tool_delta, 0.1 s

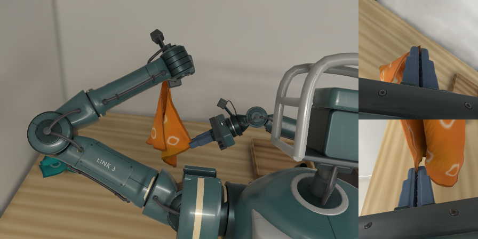R 99 660 835, -87 49 -10, -10 2 99, 2. L 4 445 867, -8 57 82, 95 -21 24, 2. Base. Camera 1675, 5 57 82, 100 -8 0

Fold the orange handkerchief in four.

R496493479499488502498 L493496500509492488498
